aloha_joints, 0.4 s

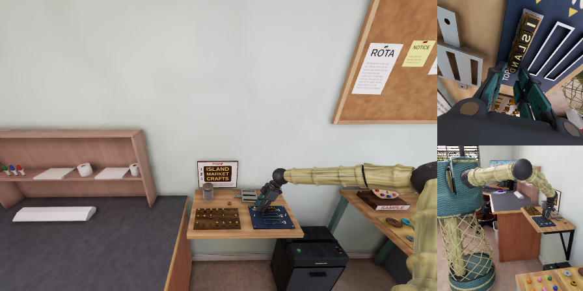R joints 119 67 36 103 -62 -49 -59, 690 -431 44, 8 37 -93, -97 25 1, 27. Torso joints 716. Base. Camera 139 -25 729, 88 -24 -41, -26 -96 0
[2.086, 1.166, 0.634, 1.793, -1.086, -0.858, -1.027, 0.24, 0.716, 0.000, 0.000, 0.000]

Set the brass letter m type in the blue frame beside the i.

[2.116, 1.166, 0.632, 1.806, -1.098, -0.877, -0.974, 0.24, 0.716, 0.000, 0.000, 0.001]
